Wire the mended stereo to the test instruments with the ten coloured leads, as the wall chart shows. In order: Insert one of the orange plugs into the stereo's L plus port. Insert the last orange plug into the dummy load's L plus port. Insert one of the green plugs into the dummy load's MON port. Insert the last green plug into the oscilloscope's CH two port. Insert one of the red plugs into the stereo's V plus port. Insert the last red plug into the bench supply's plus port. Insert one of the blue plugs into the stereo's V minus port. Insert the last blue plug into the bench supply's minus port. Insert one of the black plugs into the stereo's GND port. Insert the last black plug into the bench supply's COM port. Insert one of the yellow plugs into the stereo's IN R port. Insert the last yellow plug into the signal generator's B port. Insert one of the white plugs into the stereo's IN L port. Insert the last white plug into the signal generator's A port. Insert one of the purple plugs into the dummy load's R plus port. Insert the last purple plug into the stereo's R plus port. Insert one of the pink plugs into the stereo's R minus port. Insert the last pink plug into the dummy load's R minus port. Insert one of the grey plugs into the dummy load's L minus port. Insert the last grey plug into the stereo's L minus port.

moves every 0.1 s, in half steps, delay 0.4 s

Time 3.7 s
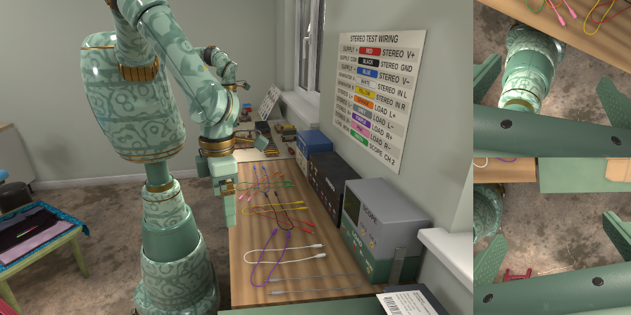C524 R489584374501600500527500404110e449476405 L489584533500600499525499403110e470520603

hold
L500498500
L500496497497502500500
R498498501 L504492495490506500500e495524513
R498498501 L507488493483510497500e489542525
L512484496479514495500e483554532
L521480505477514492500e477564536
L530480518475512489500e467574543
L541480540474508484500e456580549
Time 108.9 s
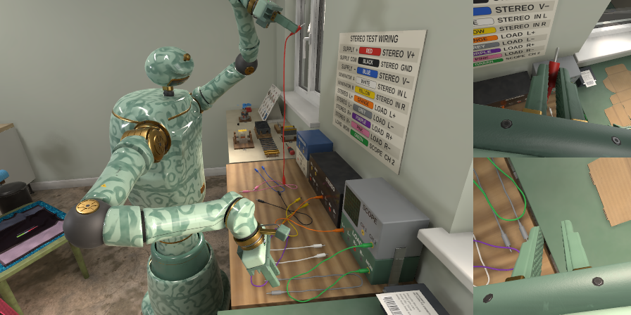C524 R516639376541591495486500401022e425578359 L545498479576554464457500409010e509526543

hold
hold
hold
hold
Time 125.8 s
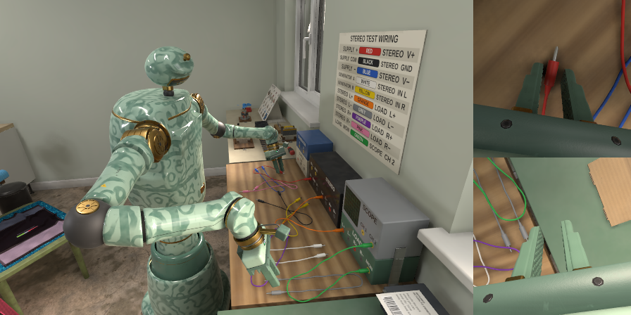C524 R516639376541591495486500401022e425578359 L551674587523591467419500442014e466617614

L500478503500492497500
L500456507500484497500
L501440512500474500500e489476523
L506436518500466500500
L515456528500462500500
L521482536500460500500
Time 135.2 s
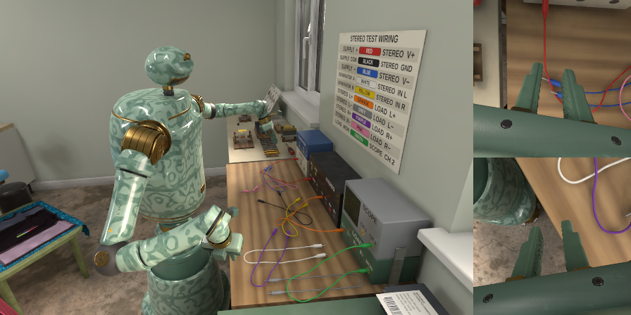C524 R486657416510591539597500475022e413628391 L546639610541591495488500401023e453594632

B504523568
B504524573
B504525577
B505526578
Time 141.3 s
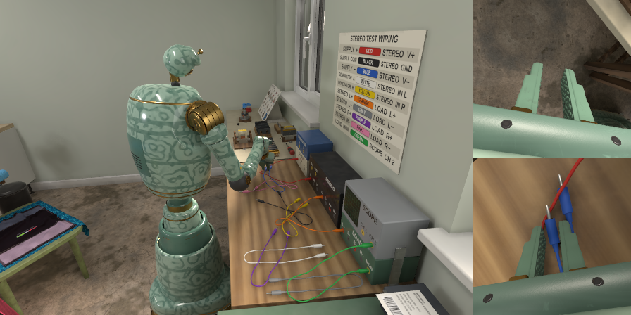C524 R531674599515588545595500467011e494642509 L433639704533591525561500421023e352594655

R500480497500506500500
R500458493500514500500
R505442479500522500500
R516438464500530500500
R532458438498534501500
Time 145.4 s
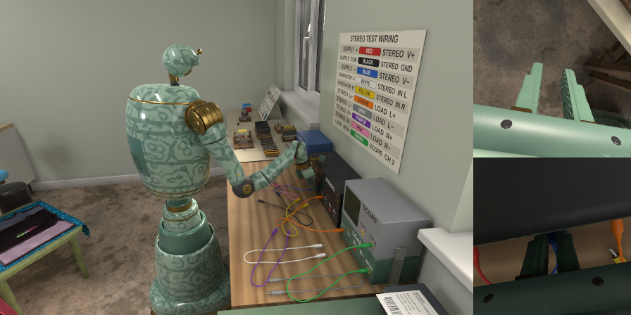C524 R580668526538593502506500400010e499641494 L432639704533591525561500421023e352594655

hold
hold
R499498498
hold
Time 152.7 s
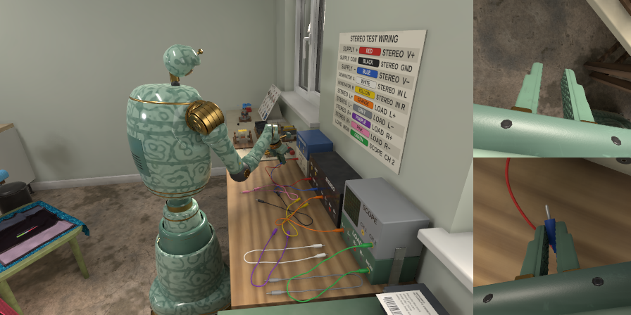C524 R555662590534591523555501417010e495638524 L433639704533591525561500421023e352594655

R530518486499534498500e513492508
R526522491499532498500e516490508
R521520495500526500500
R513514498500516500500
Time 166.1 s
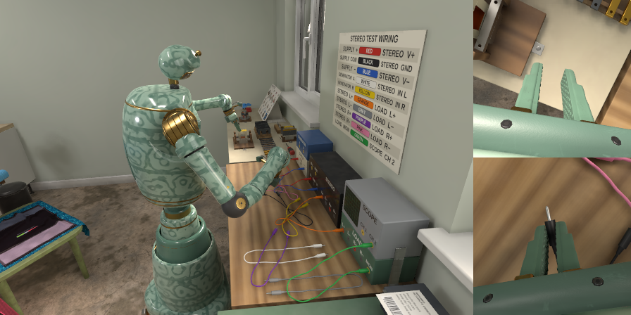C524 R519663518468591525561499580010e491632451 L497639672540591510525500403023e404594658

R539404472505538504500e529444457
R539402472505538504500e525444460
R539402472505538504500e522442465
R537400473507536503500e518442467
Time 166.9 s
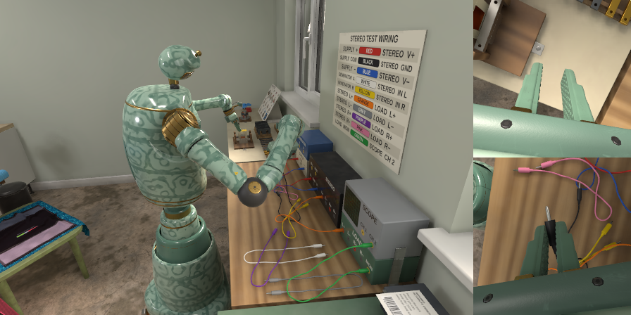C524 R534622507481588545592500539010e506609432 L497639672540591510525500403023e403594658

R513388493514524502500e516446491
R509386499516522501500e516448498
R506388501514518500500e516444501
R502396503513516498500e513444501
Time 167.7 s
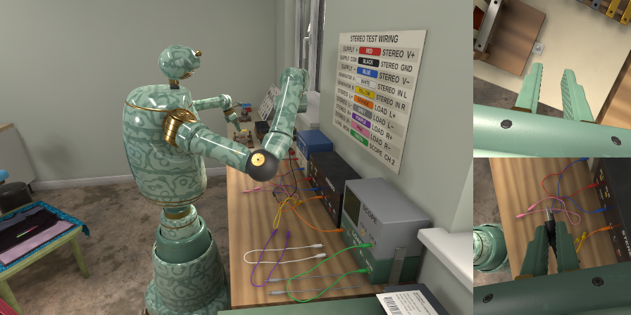C524 R543575502501579562600500498010e513583425 L497639672540591510525500403023e404594658

R501442502509508499500
R501444502507508500500
R501444502506508498500
R501442502506510498500
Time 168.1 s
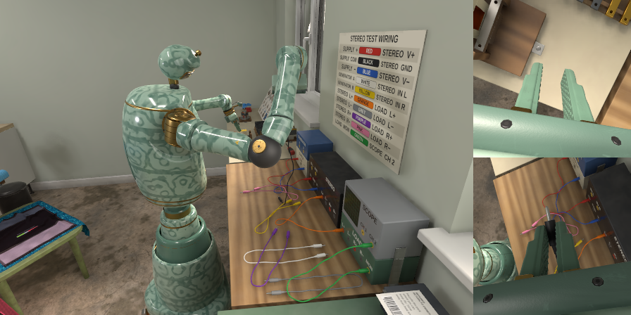C524 R543558502508574567599500489010e515573426 L497639672540591510525500403023e404594658

R500440500508510497500e505470511
R502430499510510497500e506464515
R503416500510512497500e504450519
R503400500512516496500e501438519
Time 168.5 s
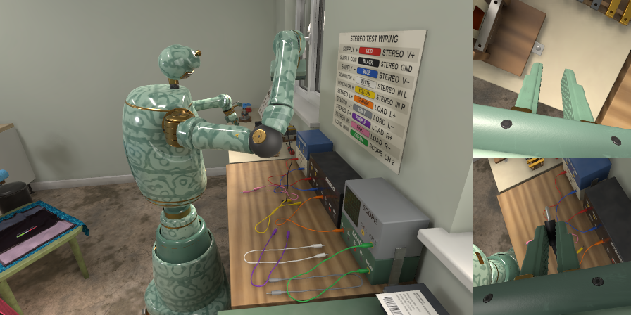C524 R544545503512570570599500483010e516566428 L497639672540591510525500403023e403594658

R501390502514518495500e499432526
R506388501514518495500
R506392501514516495500
R500416500511514495500
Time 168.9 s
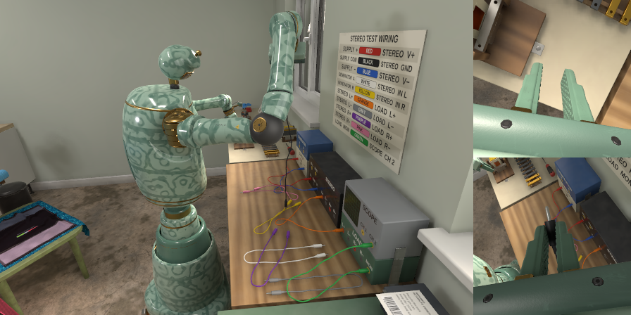C524 R545530503519565573597500475010e517557431 L497639672540591510525500403023e404594658

R500442500509510496500
R502470499
R502492499502502499500
hold
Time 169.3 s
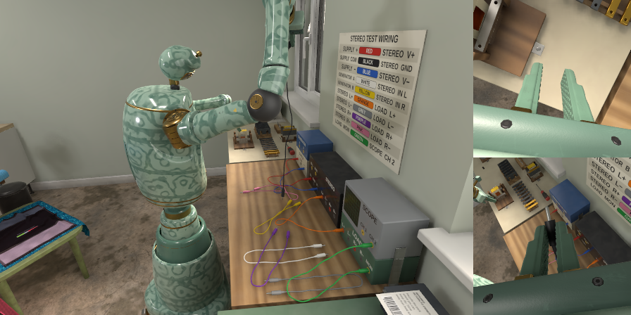C524 R545507503530558576593500463010e516542436 L497639672540591510525500403023e404594658

hold
hold
hold
hold
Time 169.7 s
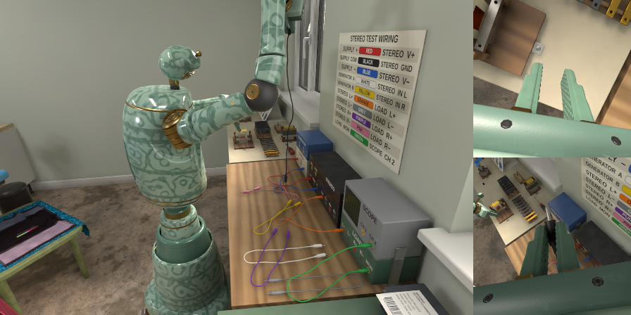C524 R545499503535554577591500459010e515537438 L497639672540591510525500403023e404594658

hold
hold
hold
hold
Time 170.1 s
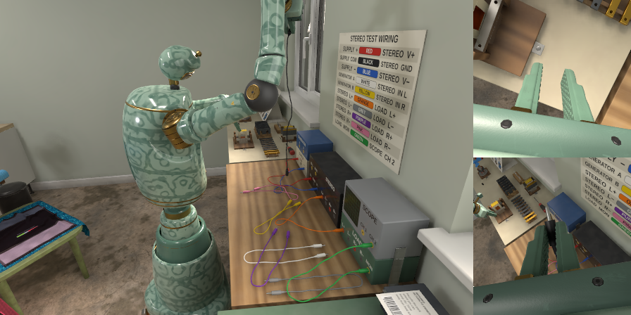C524 R545499503535554577591500459010e515537438 L497639672540591510525500403023e403594658

hold
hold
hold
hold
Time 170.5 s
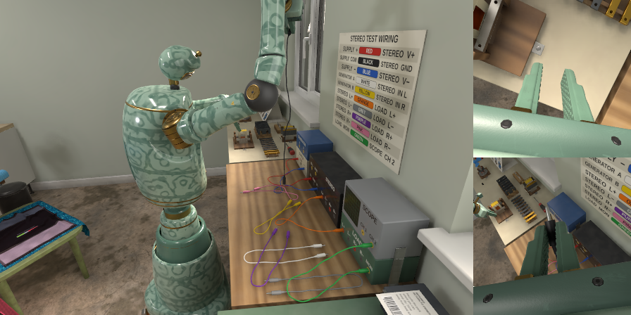C524 R545499503535554577591500459010e515537438 L497639672540591510525500403023e403594658

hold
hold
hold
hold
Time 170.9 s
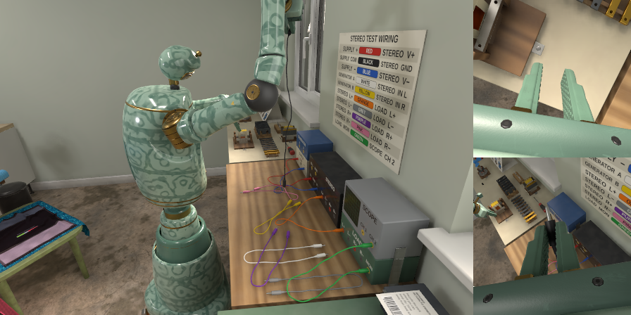C524 R545499503535554577591500459010e515537438 L497639672540591510525500403023e404594658

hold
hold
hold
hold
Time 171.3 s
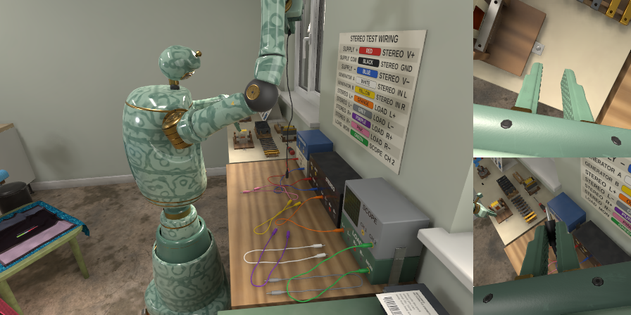C524 R545499503535554577591500459010e515537438 L497639672540591510525500403023e404594658

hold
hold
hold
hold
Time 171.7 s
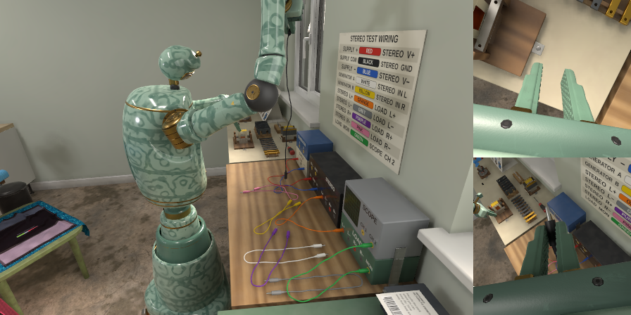C524 R545499503535554577591500459010e515537438 L497639672540591510525500403023e404594658

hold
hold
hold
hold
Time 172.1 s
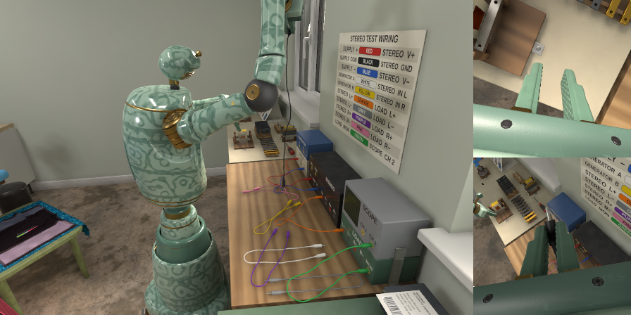C524 R545499503535554577591500459010e515537438 L497639672540591510525500403023e404594658

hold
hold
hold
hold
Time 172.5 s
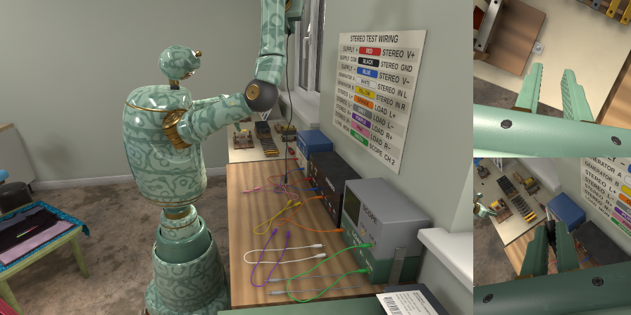C524 R545499503535554577591500459010e515537438 L497639672540591510525500403023e404594658

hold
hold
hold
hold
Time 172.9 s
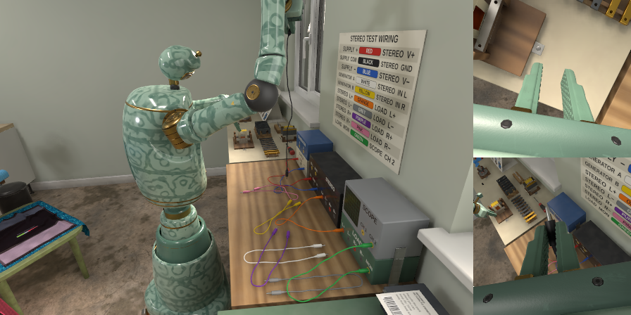C524 R545499503535554577591500459010e515537438 L497639672540591510525500403023e404594658

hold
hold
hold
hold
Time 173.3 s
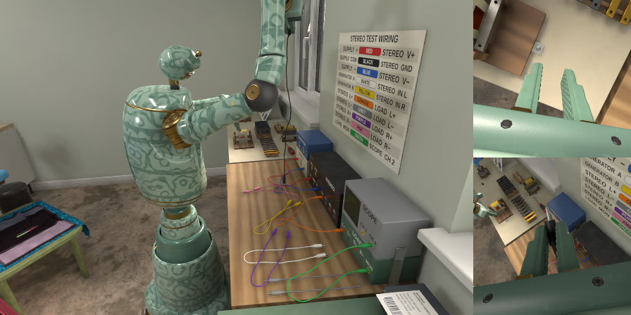C524 R545499503535554577591500459010e515537438 L497639672540591510525500403023e404594658

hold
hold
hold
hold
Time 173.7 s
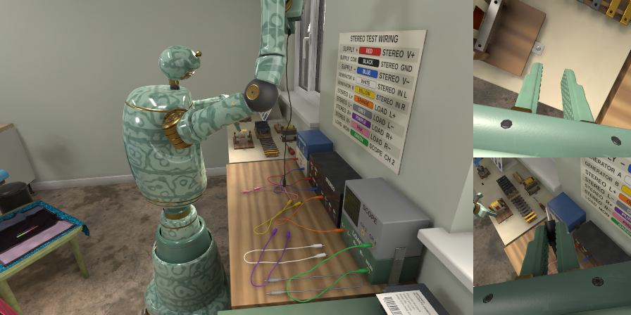C524 R545499503535554577591500459010e515537438 L497639672540591510525500403023e404594658

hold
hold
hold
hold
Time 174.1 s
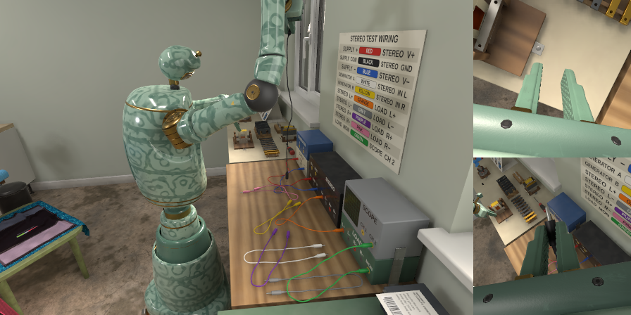C524 R545499503535554577591500459010e515537438 L497639672540591510525500403023e404594658

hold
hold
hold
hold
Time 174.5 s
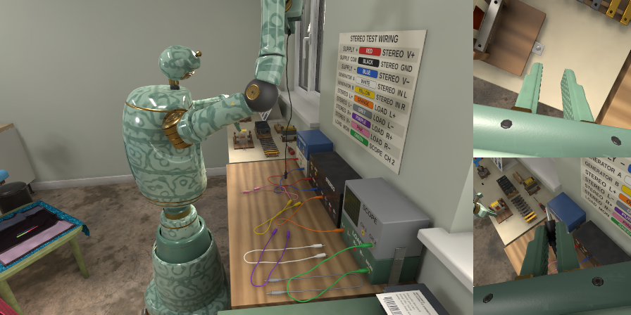C524 R545499503535554577591500459010e515537438 L497639672540591510525500403023e404594658

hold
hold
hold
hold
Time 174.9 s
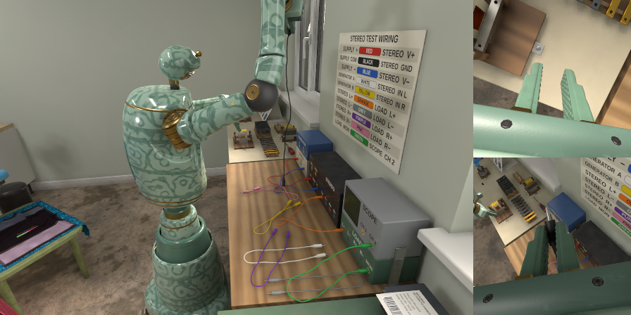C524 R545499503535554577591500459010e515537438 L497639672540591510525500403023e404594658

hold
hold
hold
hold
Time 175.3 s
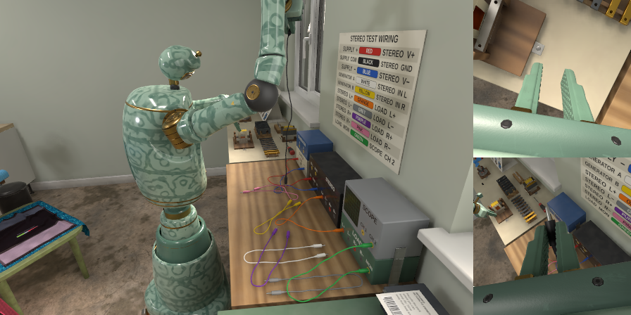C524 R545499503535554577591500459010e515537438 L497639672540591510525500403023e404594658

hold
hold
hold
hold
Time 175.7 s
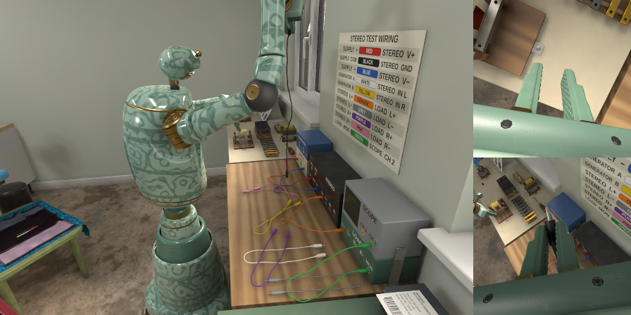C524 R545499503535554577591500459010e515537438 L497639672540591510525500403023e404594658

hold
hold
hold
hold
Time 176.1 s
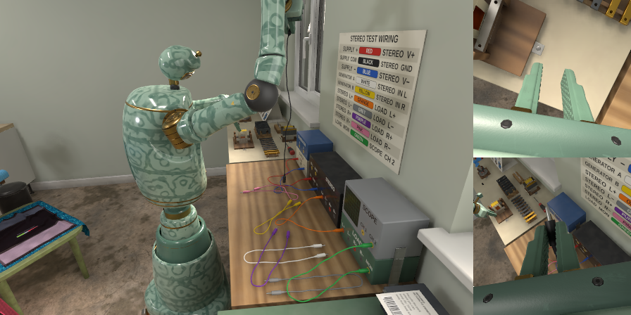C524 R545499503535554577591500459010e515537438 L497639672540591510525500403023e404594658

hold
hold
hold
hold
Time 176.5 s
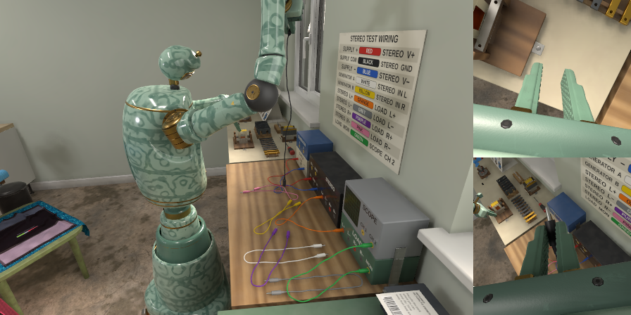C524 R545499503535554577591500459010e515537438 L497639672540591510525500403023e404594658

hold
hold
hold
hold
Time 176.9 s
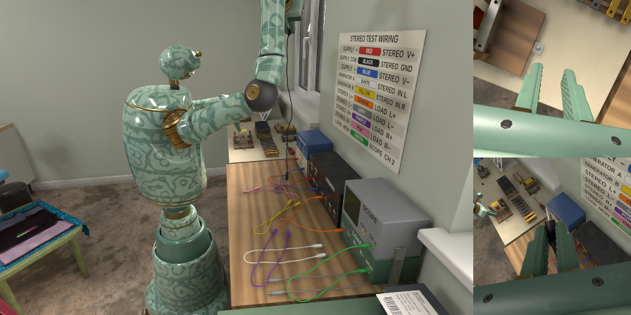C524 R545499503535554577591500459010e515537438 L497639672540591510525500403023e404594658

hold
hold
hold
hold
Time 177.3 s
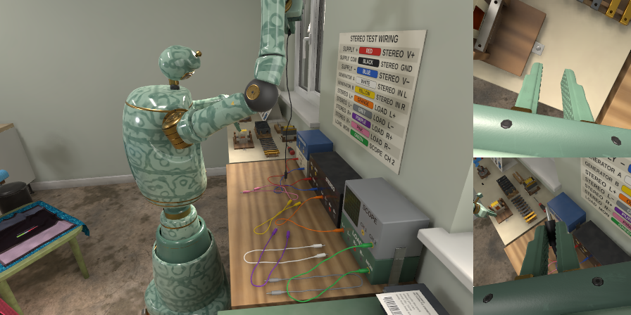C524 R545499503535554577591500459010e515537438 L497639672540591510525500403023e404594658

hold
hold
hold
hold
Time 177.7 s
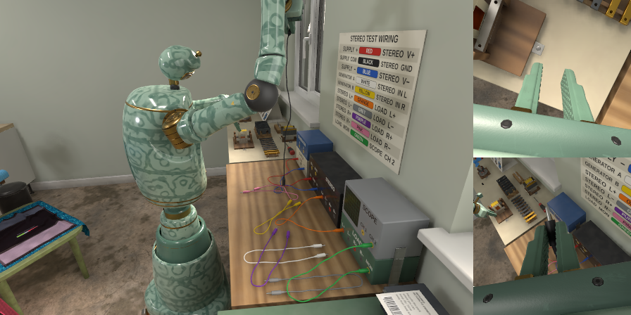C524 R545499503535554577591500459010e515537438 L497639672540591510525500403023e404594658

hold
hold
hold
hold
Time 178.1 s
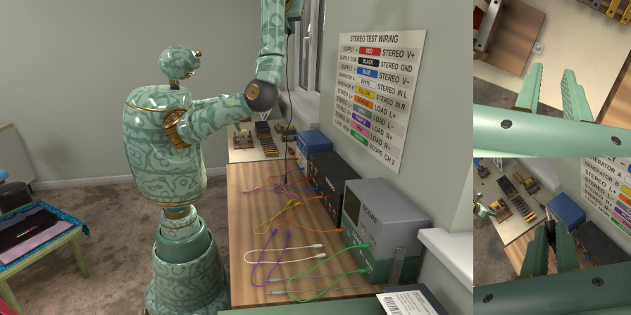C524 R545499503535554577591500459010e515537438 L497639672540591510525500403023e404594658

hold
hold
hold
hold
